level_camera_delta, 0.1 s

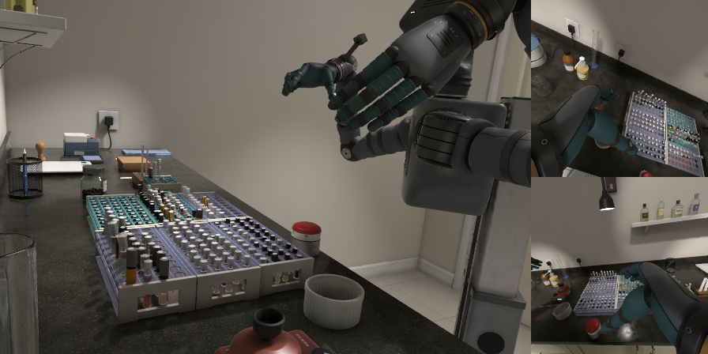R 115 3 1034, -4 63 -77, -94 -28 -18, 96, tips 15 -12 123, 21 106 124, 4 106 125, -13 107 122, -28 104 102. L 121 -4 566, -54 63 56, 51 -29 81, 96, tips 15 12 123, 21 -106 124, 4 -106 125, -13 -107 122, -28 -104 102. Camera 332, 2 20 98, 100 -8 0

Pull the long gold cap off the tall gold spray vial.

R500500501 L500500501m500502500
